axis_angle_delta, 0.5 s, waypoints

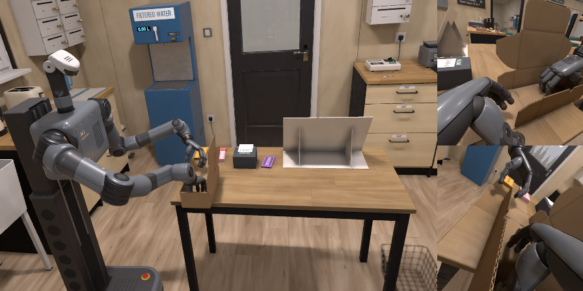R 504 83 818, 1 0 -100, 29 96 1, 70, tips 17 2 123, 27 89 125, 6 89 124, -16 90 121. L 460 309 862, -12 -66 -74, -98 19 0, 54, tips 17 -11 124, 27 -82 125, 6 -82 125, -16 -83 121. Base. Camera 809 -1218 1725, -12 89 -44, 99 9 -8

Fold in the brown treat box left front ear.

right position: 0.1 -0.2 -1.3; rotation: -0.91 0.40 -0.14 1.3; gripper: 7.0; thumb: -0.1 0.4 0.1; index: 0.0 0.2 0.0; middle: 0.0 0.5 0.2; ring: 0.0 0.0 0.0
left position: 3.7 -3.6 -0.8; rotation: -0.07 0.04 1.00 3.7; gripper: 5.5; thumb: 0.0 0.0 0.0; index: 0.0 0.0 0.1; middle: 0.0 0.0 0.0; ring: 0.0 0.0 0.0
base: 0.0 0.0 0.0
